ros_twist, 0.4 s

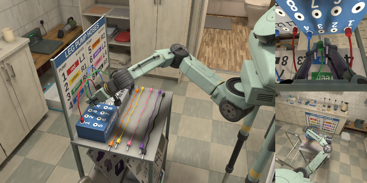R 865 61 151, 68 -17 -71, 24 97 0, 16. Camera 479 859 858, 17 -78 -60, -98 -20 -1

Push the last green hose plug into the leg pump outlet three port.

twist: {linear: {x: 0.012, y: -0.004, z: -0.001}, angular: {x: 0.00, y: 0.00, z: 0.00}}
gripper: {position: 0.006}
